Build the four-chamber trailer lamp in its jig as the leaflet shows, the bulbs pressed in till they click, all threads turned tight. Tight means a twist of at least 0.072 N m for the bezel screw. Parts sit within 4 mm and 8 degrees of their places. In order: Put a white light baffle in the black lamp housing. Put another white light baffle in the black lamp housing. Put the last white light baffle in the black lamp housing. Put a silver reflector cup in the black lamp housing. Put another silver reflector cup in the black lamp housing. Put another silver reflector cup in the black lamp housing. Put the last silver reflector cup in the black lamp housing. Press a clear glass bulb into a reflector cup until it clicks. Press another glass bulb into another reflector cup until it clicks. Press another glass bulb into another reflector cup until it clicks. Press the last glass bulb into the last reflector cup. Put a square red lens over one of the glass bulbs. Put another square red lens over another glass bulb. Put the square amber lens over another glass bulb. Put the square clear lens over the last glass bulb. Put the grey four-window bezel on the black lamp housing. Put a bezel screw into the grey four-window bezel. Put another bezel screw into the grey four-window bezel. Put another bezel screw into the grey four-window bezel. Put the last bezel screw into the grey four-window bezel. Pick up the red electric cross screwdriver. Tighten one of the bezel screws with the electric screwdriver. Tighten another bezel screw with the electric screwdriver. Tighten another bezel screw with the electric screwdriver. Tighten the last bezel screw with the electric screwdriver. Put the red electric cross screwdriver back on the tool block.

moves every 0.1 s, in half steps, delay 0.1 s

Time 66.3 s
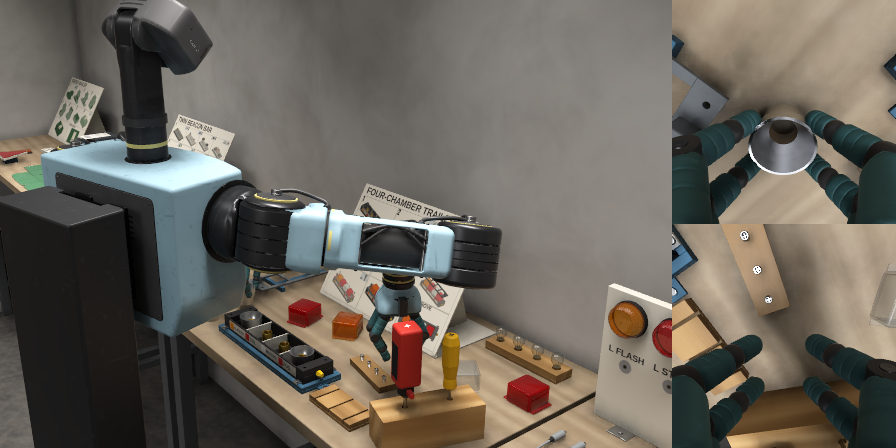C519 R528680578500600500599500512030t518477631i519523631m481523631r481476631e545604506 L442695687500600500476500403031t519523631i519476631m481476631r481523631e391603644

L528418419500522500500t500493498i500514496m500512496r500488497
L540430388500530500500t500492498i500516495m500514496r500486496
L547446368500536500500t499491497i500517494m500515495r500484495
L552462357500538500500t499490497i500518494m500516495r500483495
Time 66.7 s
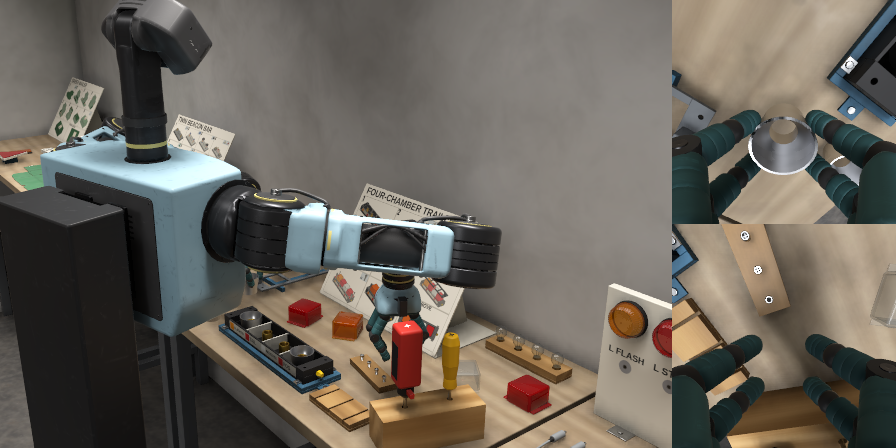C519 R528680578500600500599500512030t518477631i519523631m481523631r481476631e545604506 L446685678500600500468500405031t519523631i519476631m481476631r481523631e385595645

L554474353500540500500e522476499
L556484349500542500500e538478498
L556490349498542500500
L554500349498542500500
